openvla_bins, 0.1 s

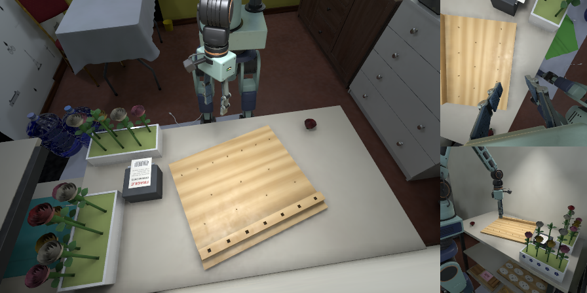R -14 -145 690, -2 59 81, -72 -57 40, 62. Base. Camera 1524, -5 -53 -85

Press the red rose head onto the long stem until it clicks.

147 128 133 128 127 125 114 128 128 128
